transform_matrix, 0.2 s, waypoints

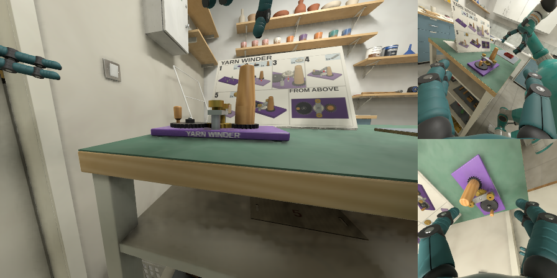R 400 -33 180, 26 15 -96, -79 59 -12, 101, tips 0 -60 145, 12 57 147, -12 57 147. L 407 315 156, 33 -94 -7, -88 -33 33, 126, tips 0 75 145, 12 -74 147, -12 -74 147. Base. Camera 182 4 44, 98 4 -18, 4 -100 0
right matrix: -0.550 -0.795 0.257 0.400 -0.790 0.595 0.148 -0.033 -0.270 -0.121 -0.955 0.180; gripper: 0.101; thumb: 0.000 -0.060 0.145; index: 0.012 0.057 0.147; middle: -0.012 0.057 0.147
left matrix: 0.335 -0.883 0.330 0.407 0.048 -0.333 -0.942 0.315 0.941 0.331 -0.070 0.156; gripper: 0.126; thumb: 0.000 0.075 0.145; index: 0.012 -0.074 0.147; middle: -0.012 -0.074 0.147
base: 0.000 0.000 0.000

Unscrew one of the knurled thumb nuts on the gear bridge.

right matrix: -0.575 -0.806 0.141 0.414 -0.806 0.588 0.075 -0.017 -0.143 -0.070 -0.987 0.171; gripper: 0.085; thumb: 0.000 -0.054 0.145; index: 0.012 0.045 0.147; middle: -0.012 0.045 0.147
left matrix: 0.335 -0.883 0.329 0.407 0.048 -0.333 -0.942 0.315 0.941 0.331 -0.069 0.156
